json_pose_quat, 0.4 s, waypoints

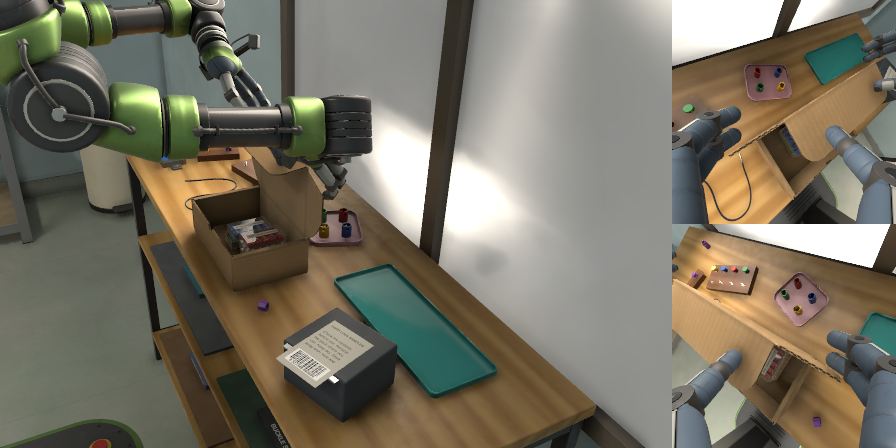R 541 -115 199, 31 54 -79, 56 -77 -31, 81, tips 0 -50 145, 12 48 147, -12 48 147. L 542 105 222, 33 -55 -76, -60 -75 28, 81, tips 0 49 146, 12 -49 147, -12 -49 147. Base. Camera 117 -989 682, 42 75 -51, 88 -47 3
{"right": {"position": [0.541, -0.115, 0.199], "rotation": [0.231, -0.912, -0.248, -0.231], "gripper": 0.081, "thumb": [0.000, -0.050, 0.145], "index": [0.012, 0.048, 0.147], "middle": [-0.012, 0.048, 0.147]}, "left": {"position": [0.542, 0.105, 0.222], "rotation": [0.232, 0.900, -0.268, 0.254], "gripper": 0.081, "thumb": [0.000, 0.049, 0.146], "index": [0.012, -0.049, 0.147], "middle": [-0.012, -0.049, 0.147]}, "base": [0.000, 0.000, 0.000]}

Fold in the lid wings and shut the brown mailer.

{"right": {"position": [0.541, -0.115, 0.197], "rotation": [0.228, -0.913, -0.248, -0.232], "gripper": 0.080, "thumb": [0.000, -0.047, 0.146], "index": [0.012, 0.048, 0.146], "middle": [-0.012, 0.049, 0.147]}, "left": {"position": [0.543, 0.106, 0.210], "rotation": [0.238, 0.901, -0.266, 0.247], "gripper": 0.082, "middle": [-0.012, -0.049, 0.146]}, "base": [0.000, 0.001, 0.000]}
